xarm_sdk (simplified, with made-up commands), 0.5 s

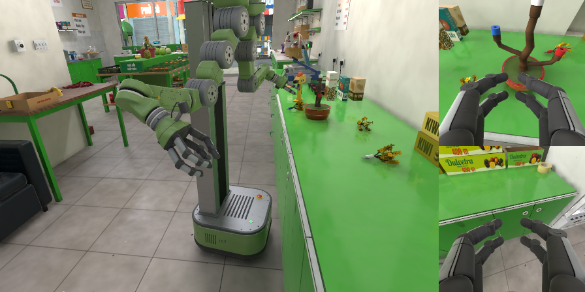R 174 -770 241, 79 -11 -60, -11 -99 3, 30, tips 18 -23 147, 18 22 147, -18 23 146, -18 -23 146. L 312 469 173, 83 21 -52, 25 -97 0, 15, tips 18 17 145, 18 -14 144, -18 -14 144, -18 14 144. Base. Camera 397 -1281 523, -32 86 -39, 94 32 -5
right.set_servo_cartesian([174.3, -769.9, 241.0, 176.7, -52.9, -3.5])
right.set_gripper_position(200)
right.move_thumb(18.4, -23.1, 146.7)
right.move_index(18.4, 22.5, 146.6)
right.move_middle(-18.4, 22.8, 146.4)
right.move_ring(-18.4, -22.8, 146.4)
left.set_servo_cartesian([312.0, 468.8, 172.9, 179.6, -58.5, 14.8])
left.set_gripper_position(99)
left.move_thumb(18.3, 16.7, 144.8)
left.move_index(18.4, -14.0, 143.9)
left.move_middle(-18.4, -13.5, 144.1)
left.move_ring(-18.4, 14.0, 143.9)
base.move(0.0, 0.0, 0.0)

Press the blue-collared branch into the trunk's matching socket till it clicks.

right.set_servo_cartesian([174.4, -769.9, 240.9, 176.6, -52.9, -3.4])
right.set_gripper_position(202)
right.move_thumb(18.4, -22.5, 146.2)
right.move_index(18.4, 22.8, 146.7)
right.move_middle(-18.4, 23.1, 146.2)
right.move_ring(-18.4, -23.1, 146.2)
left.set_servo_cartesian([266.4, 516.8, 137.2, 180.4, -28.5, 13.6])
left.set_gripper_position(196)
left.move_thumb(18.3, 22.9, 146.4)
left.move_index(18.4, -22.5, 146.0)
left.move_middle(-18.4, -22.6, 146.1)
left.move_ring(-18.4, 22.5, 145.9)
base.move(0.0, 0.1, 0.0)
